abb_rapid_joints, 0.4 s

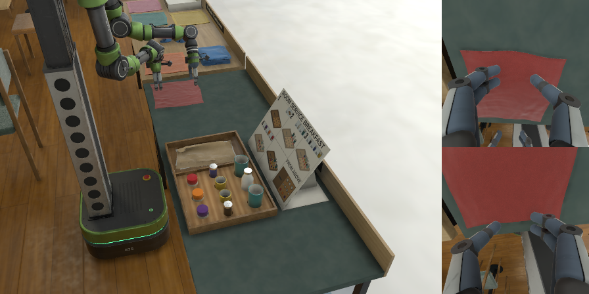R joints -56 -1 84 26 -52 136, 285 153 74, 0 -2 -100, 0 -100 2, 49, tips 0 -34 146, 12 33 147, -12 33 147. L joints 1 4 79 39 -84 85, 479 158 75, 0 1 -100, 0 -100 -1, 50, tips 0 34 145, 12 -33 146, -12 -33 146. Torso joints 811. Base. Camera 195 -1690 1135, 17 76 -63, 97 -23 -1
T_ROB_R: MoveAbsJ [-56.4,-0.7,83.7,26.2,-52.2,135.7], vmax, fine, tool0;
T_ROB_R: g_MoveTo 49.4;
T_ROB_R: Set_thumb [0.0,-33.7,146.0];
T_ROB_R: Set_index [11.5,33.0,146.5];
T_ROB_R: Set_middle [-11.5,32.6,146.7];
T_ROB_L: MoveAbsJ [0.6,3.8,78.7,39.5,-84.5,84.8], vmax, fine, tool0;
T_ROB_L: g_MoveTo 49.6;
T_ROB_L: Set_thumb [0.0,33.7,145.3];
T_ROB_L: Set_index [11.5,-32.8,146.3];
T_ROB_L: Set_middle [-11.5,-33.2,146.3];
Set_torso [811.4];
Set_base [0.0,0.0,0.0];

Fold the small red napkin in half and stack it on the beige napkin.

T_ROB_R: MoveAbsJ [-56.3,0.9,75.1,29.1,-45.9,131.2], vmax, fine, tool0;
T_ROB_R: g_MoveTo 49.6;
T_ROB_R: Set_thumb [0.0,-34.2,145.5];
T_ROB_R: Set_index [11.5,33.6,147.0];
T_ROB_R: Set_middle [-11.5,33.5,146.5];
T_ROB_L: MoveAbsJ [0.5,5.7,69.4,40.2,-78.8,80.2], vmax, fine, tool0;
T_ROB_L: g_MoveTo 50.4;
T_ROB_L: Set_thumb [0.0,34.6,144.9];
T_ROB_L: Set_index [11.5,-33.2,146.3];
T_ROB_L: Set_middle [-11.5,-33.6,146.4];
Set_base [0.1,0.1,0.0];
